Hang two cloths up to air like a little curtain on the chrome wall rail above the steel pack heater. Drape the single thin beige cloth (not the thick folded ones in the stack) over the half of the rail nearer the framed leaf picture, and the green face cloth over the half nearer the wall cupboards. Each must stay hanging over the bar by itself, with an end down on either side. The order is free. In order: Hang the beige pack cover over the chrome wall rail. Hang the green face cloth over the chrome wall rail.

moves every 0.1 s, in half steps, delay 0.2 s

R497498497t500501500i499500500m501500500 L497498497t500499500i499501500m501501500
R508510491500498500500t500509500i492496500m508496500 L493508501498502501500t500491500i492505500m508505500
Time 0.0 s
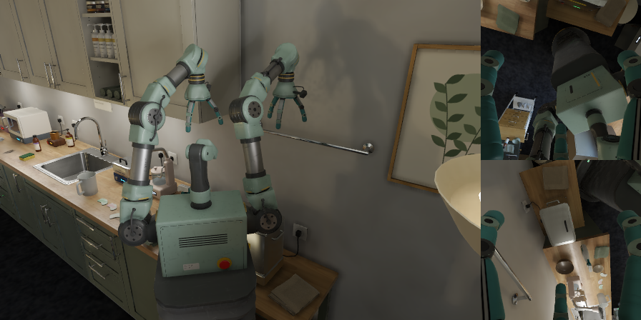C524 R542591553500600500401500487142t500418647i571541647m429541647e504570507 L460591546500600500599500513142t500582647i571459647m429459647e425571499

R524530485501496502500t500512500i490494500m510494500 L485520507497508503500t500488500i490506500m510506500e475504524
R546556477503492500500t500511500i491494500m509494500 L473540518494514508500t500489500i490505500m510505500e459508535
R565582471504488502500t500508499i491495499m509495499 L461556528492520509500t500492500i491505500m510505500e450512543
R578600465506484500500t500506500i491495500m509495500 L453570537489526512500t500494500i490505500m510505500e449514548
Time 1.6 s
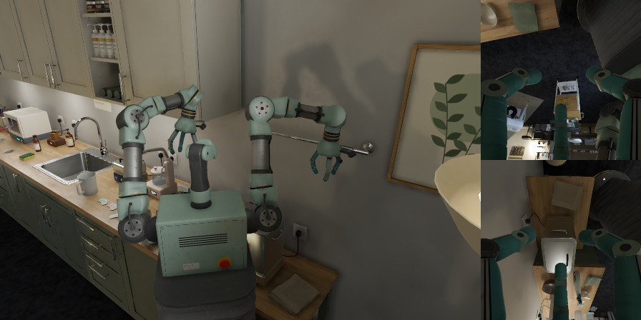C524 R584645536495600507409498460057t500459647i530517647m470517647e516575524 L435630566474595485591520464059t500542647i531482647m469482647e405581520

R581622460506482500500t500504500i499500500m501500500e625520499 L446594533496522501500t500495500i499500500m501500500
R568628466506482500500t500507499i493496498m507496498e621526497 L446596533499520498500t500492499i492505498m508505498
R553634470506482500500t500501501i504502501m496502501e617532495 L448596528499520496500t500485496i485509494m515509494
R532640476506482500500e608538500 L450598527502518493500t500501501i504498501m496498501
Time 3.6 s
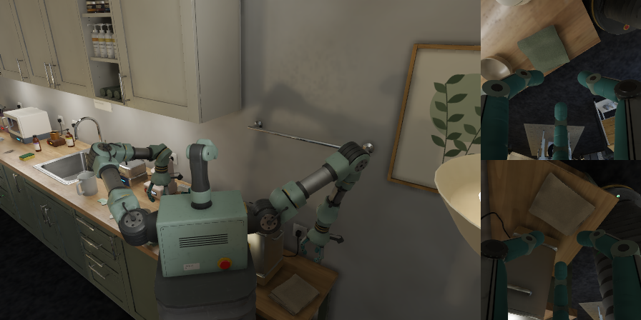C524 R577739532487598514430501429047t500468647i527516647m473516647e597613507 L402701587488599496572506431050t500533647i529484647m471484647e363623539

R428616514504490502500e551666517 L457588521504512489500
R422624514506490500500e551698488 L454596523504512489500
R425624514506490500500 L456592522504512489500
R427618510504490499500 L459584519504512489500
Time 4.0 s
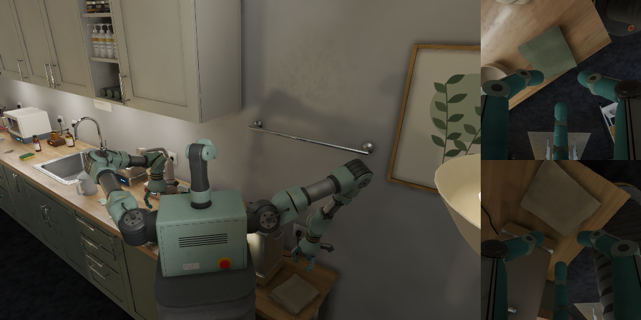C524 R569752534486598514433501425047t500468647i527516647m473516647e604631510 L397710590492600497570503428050t500533647i529484647m471484647e359630539

R438598508503492500500 L466566513504510489500
R449576504501492502500e496656443 L474550509
R464546501 L483530504
hold
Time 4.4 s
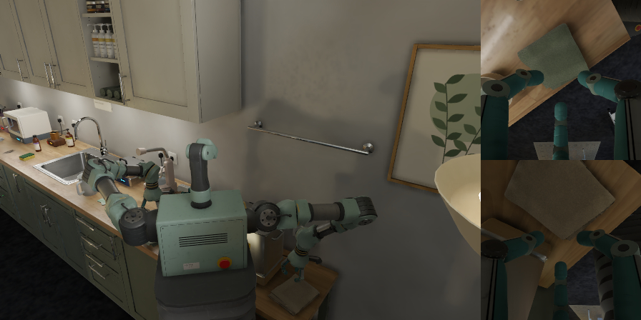C524 R559771537485598516437503422047t500468647i527516647m473516647e610664500 L392724593498600499565501424050t500533647i529484647m471484647e355640539

hold
hold
hold
hold
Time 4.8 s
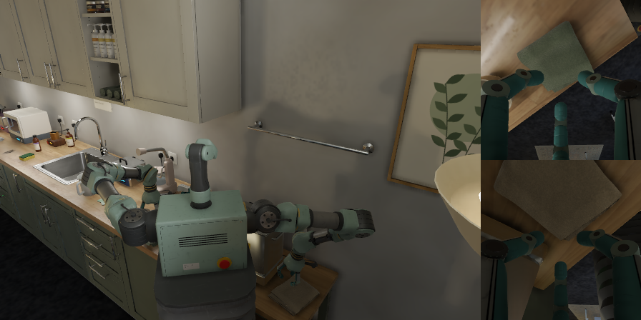C524 R554777537484597515439503421047t500468647i527516647m473516647e609675497 L390728594500600500564500423050t500533647i529484647m471484647e354643539

hold
hold
L497496497
R499494496 L497494497
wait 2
